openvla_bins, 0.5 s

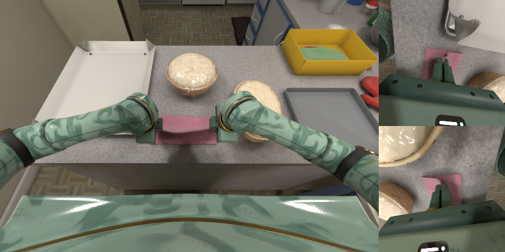R 94 8 555, -11 18 98, 1 98 -18, 3. L -129 13 553, -7 19 98, -1 -98 19, 3. Base. Head 0 60. Camera 547, 0 -50 -87

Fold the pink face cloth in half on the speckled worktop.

128 146 143 132 128 128 3 128 147 143 131 128 128 3 128 128 128 128 128
